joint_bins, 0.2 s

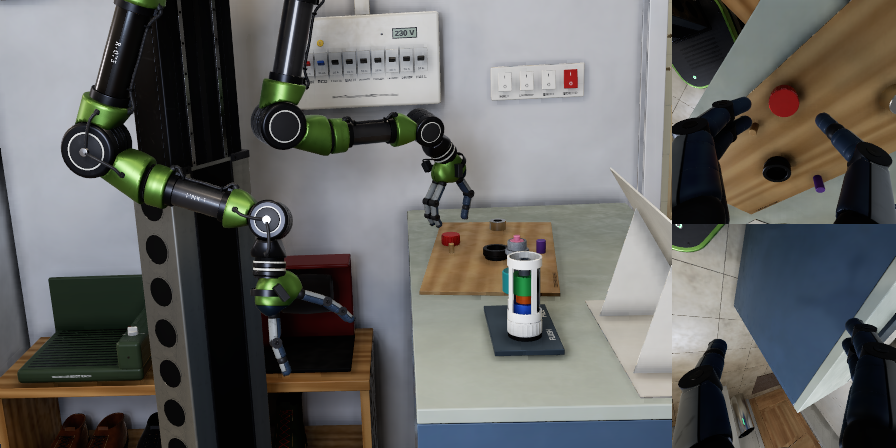R joints -25 -31 103 -17 -75 -21, 295 -145 878, 47 28 -83, 42 76 50, 126, tips 0 -75 146, 12 74 147, -12 74 147. L joints 55 -22 112 -11 -50 -162, 240 479 955, 0 0 -100, 37 93 0, 71, tips 0 44 145, 12 -44 147, -12 -44 147. Torso joints 840. Base. Camera 1230 -1356 1500, -57 78 -26, 82 57 -5

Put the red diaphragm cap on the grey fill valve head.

128 128 128 128 128 128 255 128 128 128 128 128 128 128 128 128 128 128 128 128 128 128 141 128 126 128 128 130 128 128 130 128 128 128 128 128
